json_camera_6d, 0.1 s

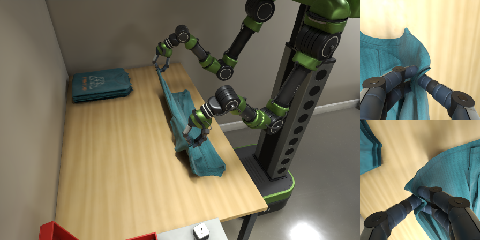R -114 -284 1431, -26 80 54, 96 22 15, 0, tips 0 -6 144, 12 4 147, -12 4 146. L 47 91 1030, -27 80 54, -95 -13 -28, 0, tips 0 4 144, 12 -11 146, -12 -10 146. Base. Camera 1716, 1 -77 -64
{"right": {"position": [-0.114, -0.284, 1.431], "rotation": [0.001, -0.556, 0.831, 0.964, 0.220, 0.146], "gripper": 0.000, "thumb": [0.000, -0.006, 0.144], "index": [0.012, 0.004, 0.147], "middle": [-0.012, 0.004, 0.146]}, "left": {"position": [0.047, 0.091, 1.030], "rotation": [0.151, 0.586, -0.796, -0.952, -0.131, -0.277], "gripper": 0.000, "thumb": [0.000, 0.004, 0.144], "index": [0.012, -0.011, 0.146], "middle": [-0.012, -0.010, 0.146]}, "base": [0.000, 0.000, 0.000]}

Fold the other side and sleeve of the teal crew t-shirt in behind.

{"right": {"position": [-0.090, -0.296, 1.435], "rotation": [-0.001, -0.552, 0.834, 0.962, 0.228, 0.152], "gripper": 0.000, "thumb": [0.000, 0.024, 0.124], "index": [0.012, -0.023, 0.130], "middle": [-0.012, -0.020, 0.132]}, "left": {"position": [0.072, 0.083, 1.030], "rotation": [0.152, 0.582, -0.799, -0.947, -0.146, -0.286], "gripper": 0.000, "thumb": [0.000, -0.026, 0.123], "index": [0.012, 0.015, 0.133], "middle": [-0.012, 0.016, 0.132]}, "base": [0.000, 0.000, 0.000]}
